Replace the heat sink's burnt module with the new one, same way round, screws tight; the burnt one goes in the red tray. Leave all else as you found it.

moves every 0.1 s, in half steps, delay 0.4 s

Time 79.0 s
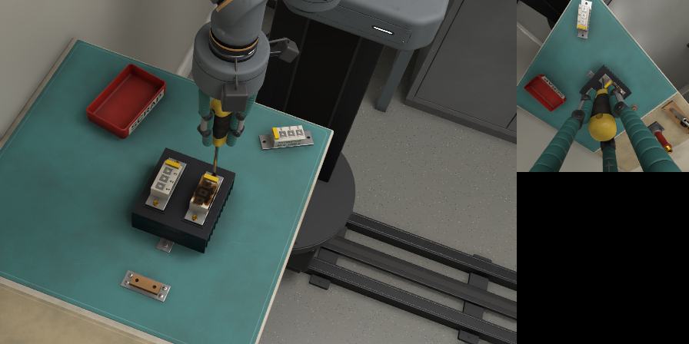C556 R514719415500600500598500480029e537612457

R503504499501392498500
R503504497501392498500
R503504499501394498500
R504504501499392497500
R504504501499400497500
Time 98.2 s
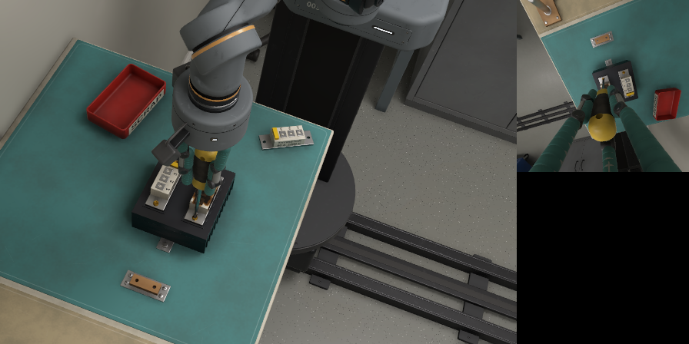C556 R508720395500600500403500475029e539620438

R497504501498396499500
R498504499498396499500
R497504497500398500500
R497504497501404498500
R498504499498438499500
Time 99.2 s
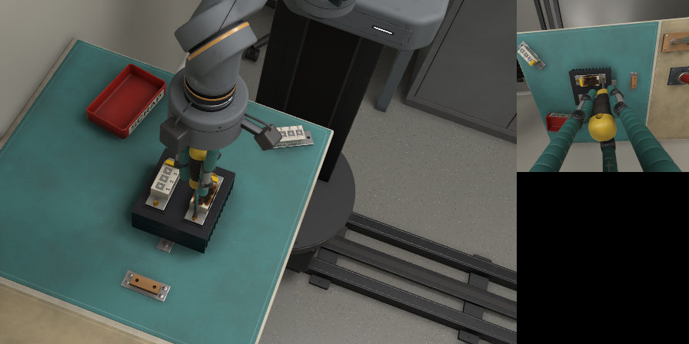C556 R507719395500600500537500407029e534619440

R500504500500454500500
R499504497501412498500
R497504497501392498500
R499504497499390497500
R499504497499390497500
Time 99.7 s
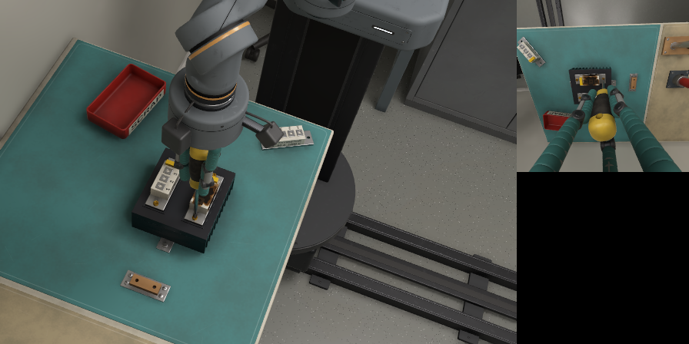C556 R507719395499600500543500410029e534619440

R501504496500390500500
R501504496500390500500
R501504496501390498500
R501504498501390498500
R503504499499388497500
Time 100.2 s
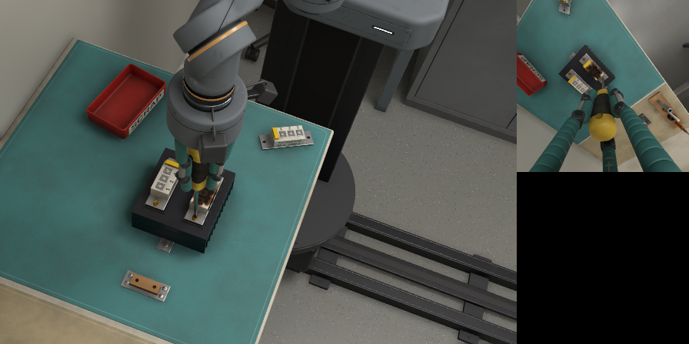C556 R507719394500600500599500487029e531619441

R503504499498388499500
R503504499500390500500
R503504499500390500500
R503504499501396498500
R502504501500436500500
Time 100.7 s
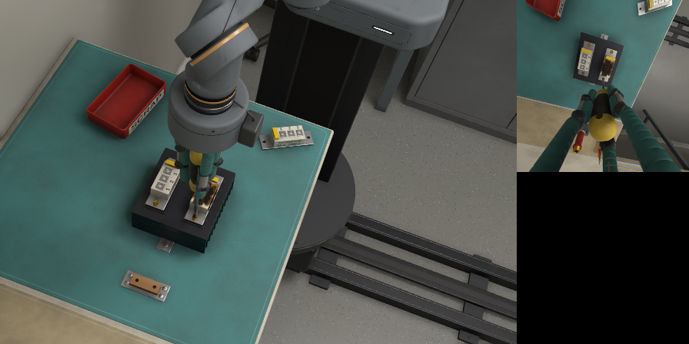C556 R507719394500600500562500579029e528620442

R500504500500476500500
hold
hold
R500498500
R500492500500506500500
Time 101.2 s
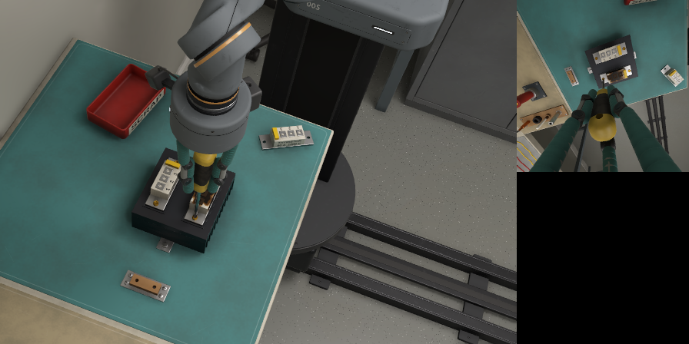C556 R508719394500600500488500599029e527620443

R498492499500544500500
R498496499500584500500
R497498501499602502500
R497500501499604502500
R497500501500604500500
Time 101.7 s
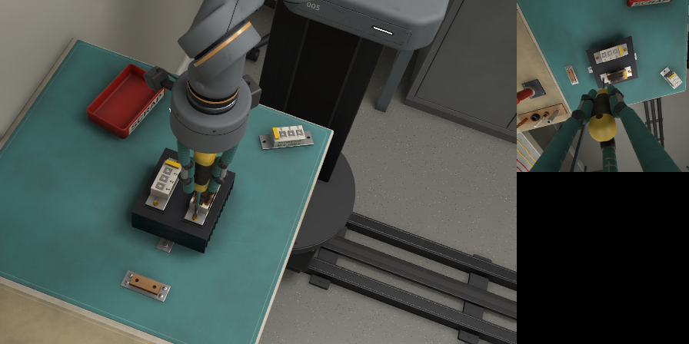C556 R508718394500600500493500600029e527620443

R497498501500606500500
R497498501500606500500
R499500502502604501500
R500500504501604503500
R500500504499604502500
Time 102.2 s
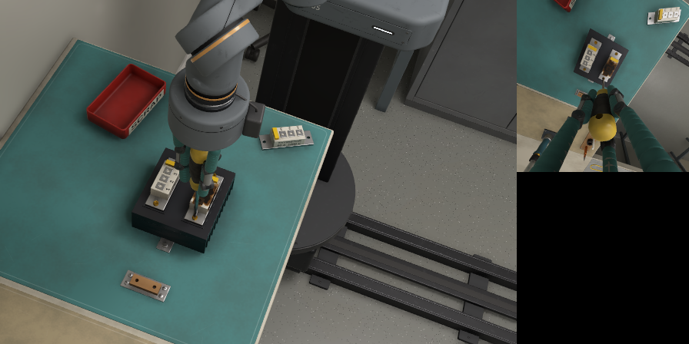C556 R507718394500600500578500563029e529619442

R501500503499606502500
R499500502500606500500
R501500503500604500500
R501500503500604500500
R503498503501604503500
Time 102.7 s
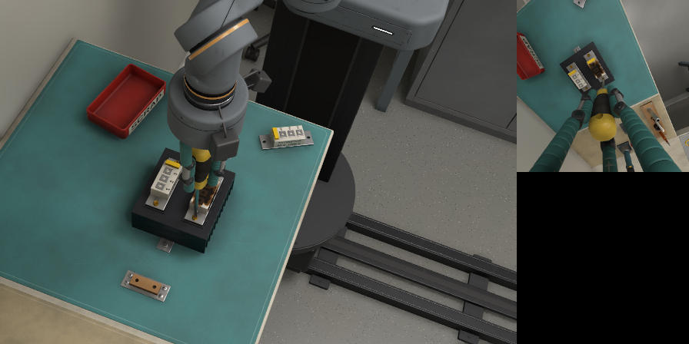C556 R507718395500600500595500468029e532619441

R504498501501604503500
R504500501501606503500
R502500501500606500500
R503500499500604500500
R503500499499604502500
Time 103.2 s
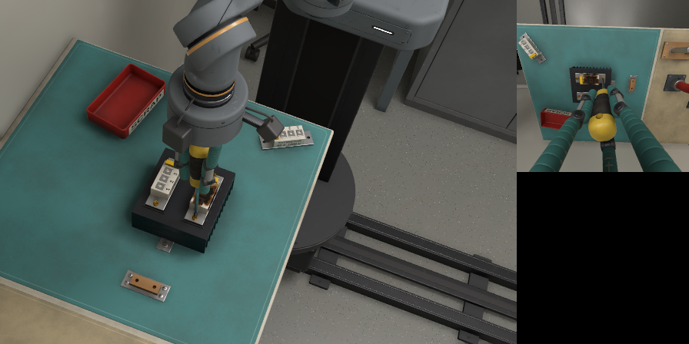C556 R507718395500600500524500403029e535619440

R503500499501606503500
R505498498501606503500
R503498497499604502500
R501500498500598500500
R500506500500560500500
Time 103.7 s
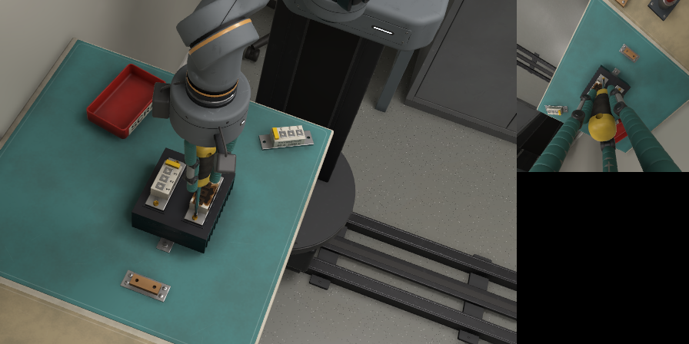C556 R508718395500600500431500428029e538619439

R500512500500514500500
R500510500500460500500
R499504502500420500500
R499504502501402498500
R497504501501398498500
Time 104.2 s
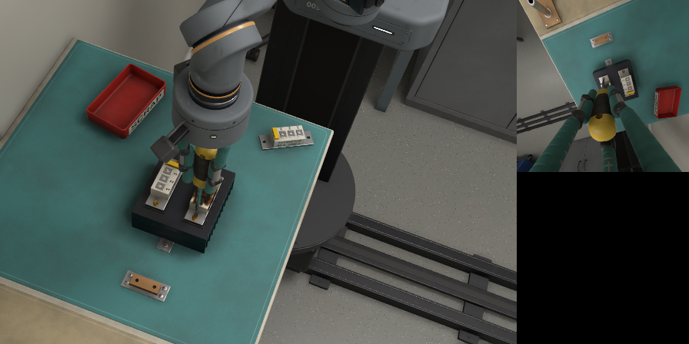C556 R508719395500600500400500496029e540620438

R497504501501396498500
R497504501499396497500
R497504501499398497500
R498504499500398500500
R498504499500398500500
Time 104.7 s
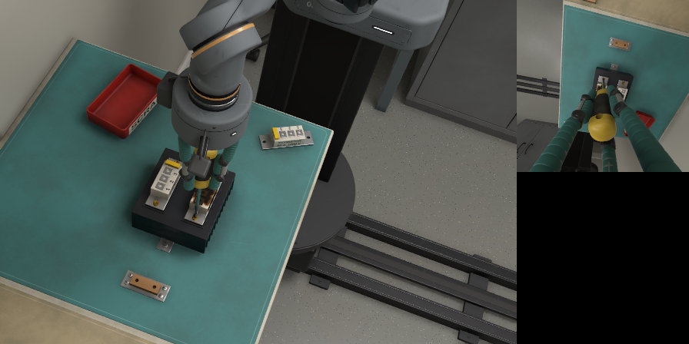C556 R508719395500600500432500427029e537620439

R496504499501404498500
R498504499501440498500
R500504500500478500500
hold
R500504500500498500500
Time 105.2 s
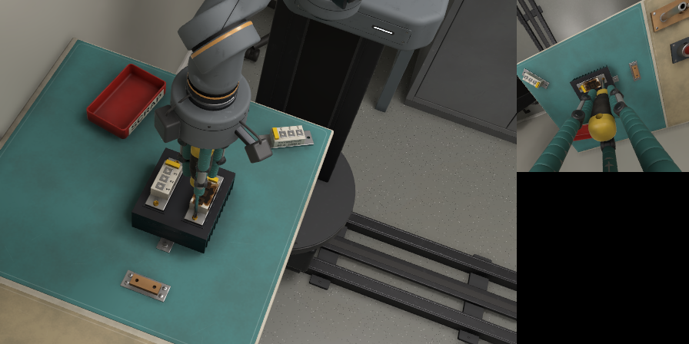C556 R507719395499600500520500402029e534619440

hold
hold
R499504497500454500500
R499504497500406500500
R497504497501390498500
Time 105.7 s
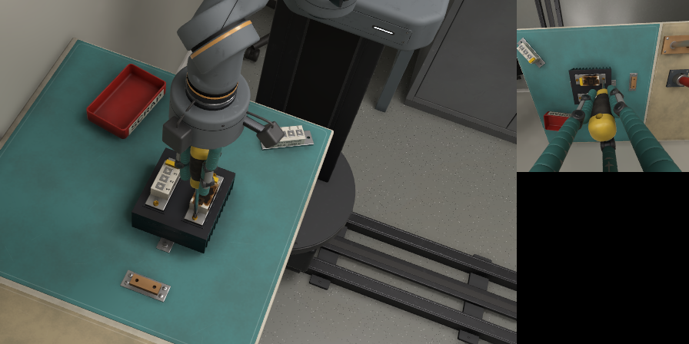C556 R507719395500600500537500407029e534619440

R497504497499390497500
R499504497499390497500
R501504496500390500500
R501504496500388500500
R501504496500388500500
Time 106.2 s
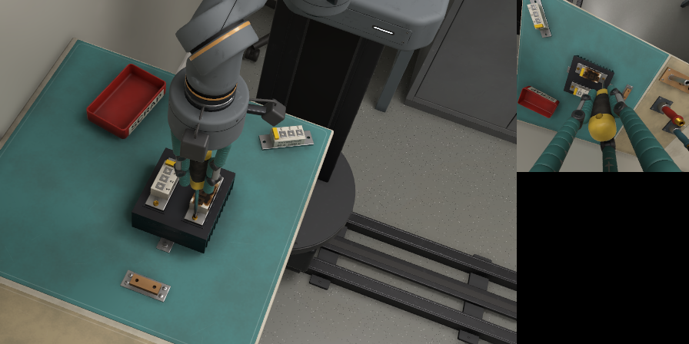C556 R507719395500600500585500448029e532619441

R501504498501390498500
R501504498501390498500
R503504499501390498500
R503504499500390500500
R504504500500388500500
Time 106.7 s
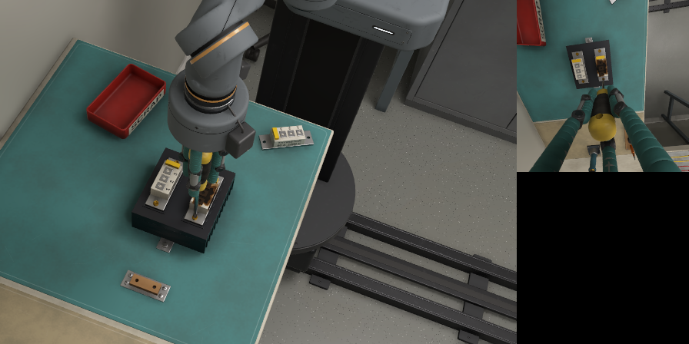C556 R507719394499600500588500547029e529620441

R502504501501396498500
R500504500501436498500
R500504500500476500500
hold
R500504500500498500500
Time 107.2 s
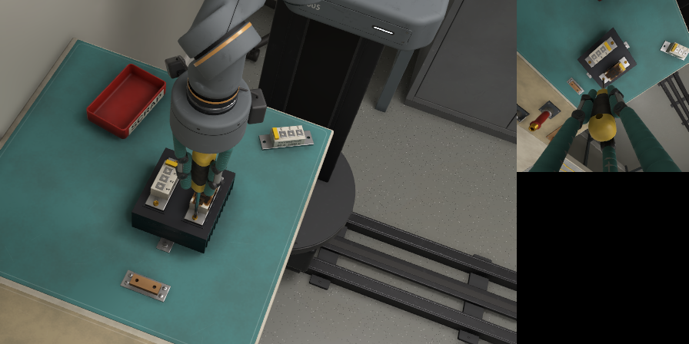C556 R508719394499600500506500600029e528620443

hold
hold
R500498500
R500492500500506500500
R498492499500536500500
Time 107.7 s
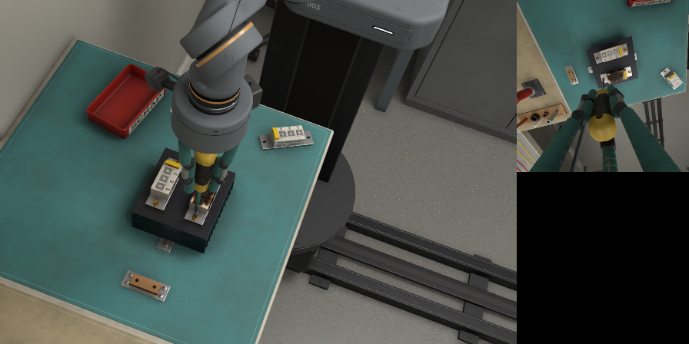C556 R508719394499600500487500599029e527620443

R497496501500570500500
R497498501500584500500
R498500499499586502500
R498500499499588502500
R497498501500588500500
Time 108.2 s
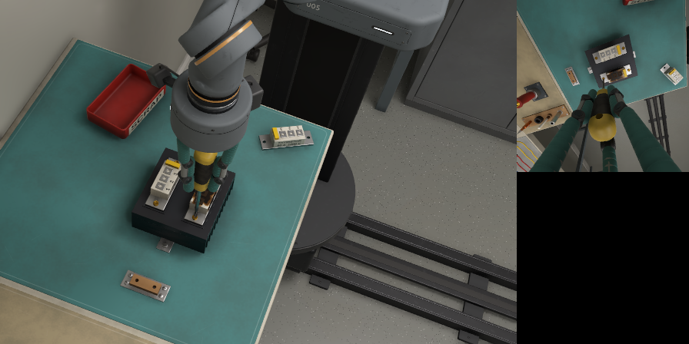C556 R508718394500600500506500600029e528620443

R499498502500588500500
R499500502500588500500
R499500502499586502500
R499500504501580503500
R499506502500550500500
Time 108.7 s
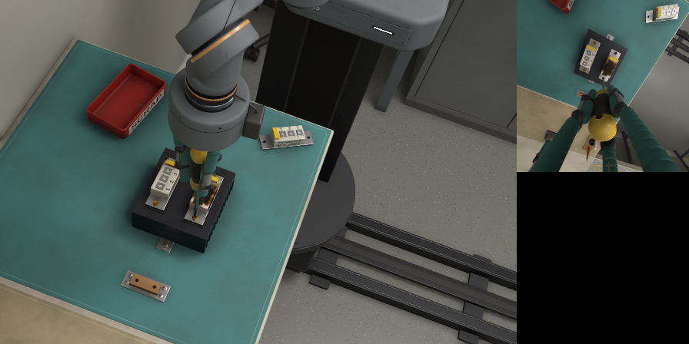C556 R507718394500600500578500562029e529619442

R500512500500512500500
R500508500500466500500
R501504498500430500500
R501504498501414498500
R501504496501410498500
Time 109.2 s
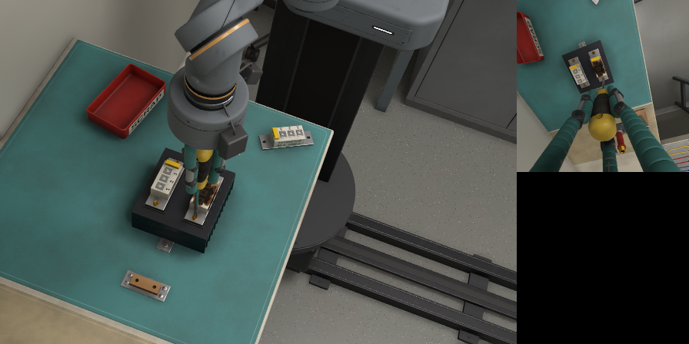C556 R507719394500600500600500504029e530619441

R503504499501410498500
R503504499498410499500
R503504499498410499500
R503504499501410498500
R503504499501410498500
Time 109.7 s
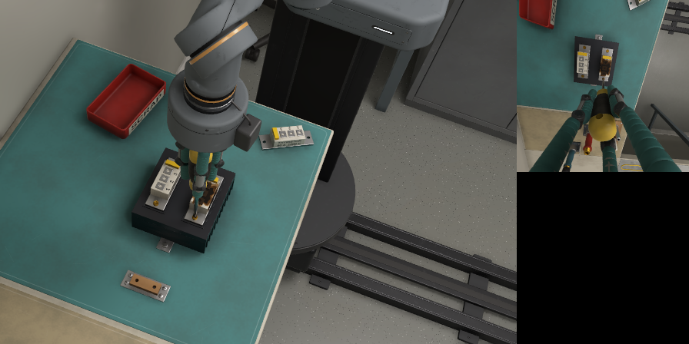C556 R507719394500600500575500566029e529620442

R502504501500416500500
R502504501500448500500
R500504500500480500500
hold
hold
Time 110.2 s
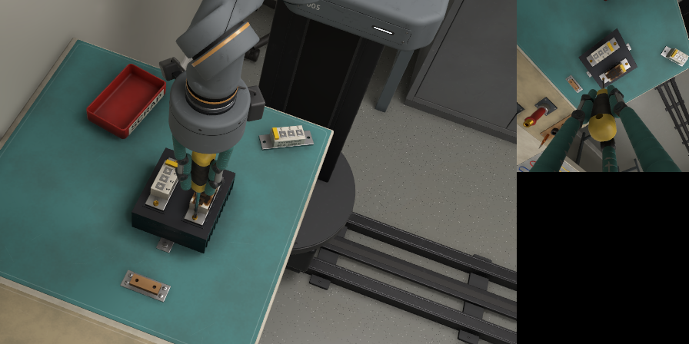C556 R508719394500600500502500600029e527620443

R500498500
R500492500500506500500
R498492499500544500500
R498496499500584500500
R498498499500602500500
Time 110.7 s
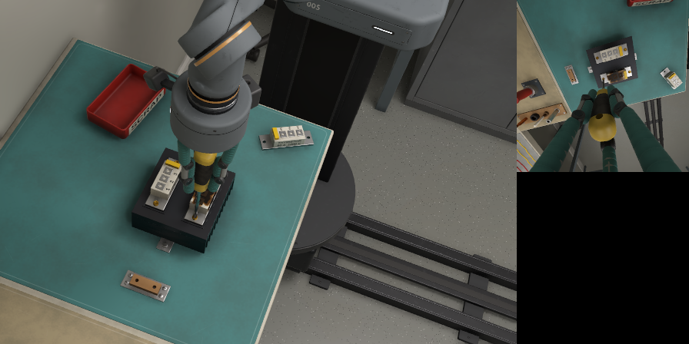C556 R508719394500600500487500599029e527620443

R497500501499606502500
R497500501501606503500
R497498501500604500500
R497500501500604500500
R499500504500606500500
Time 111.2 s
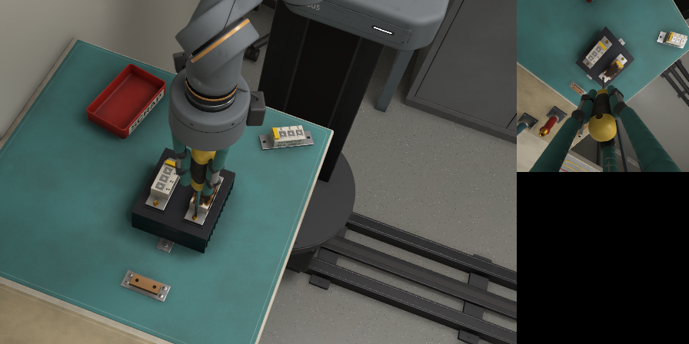C556 R507718394500600500556500583029e528619443

R500500504501606503500
R500498504501604503500
R501500503499604502500
R501500503500606500500
R501500503500604500500
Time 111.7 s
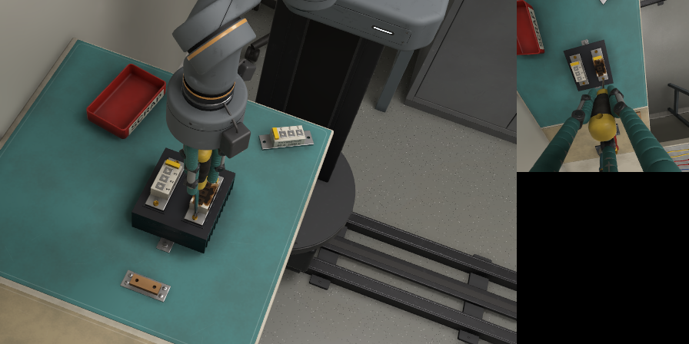C556 R507718394500600500600500497029e531619442

R501500503499604502500
R501500503499604502500
R504498501500606500500
R504498501502606501500
R502500501501606503500
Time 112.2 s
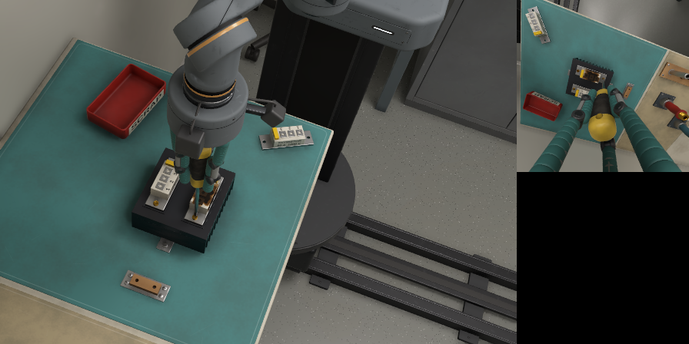C556 R507718395500600500552500414029e534619441

R503500499501604503500
R504500500499604502500
R503500499499606502500
R503500499500606500500
R503498497500604500500
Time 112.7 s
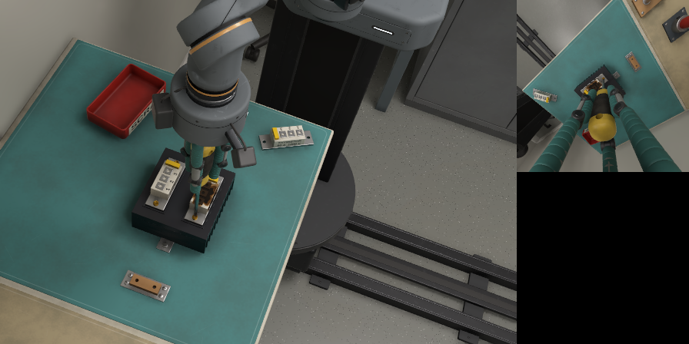C556 R508718395500600500455500411029e537619440

R501500496502596501500
R501506498502560501500
R500512500499514502500
R499508502500460500500
R499504502500416500500
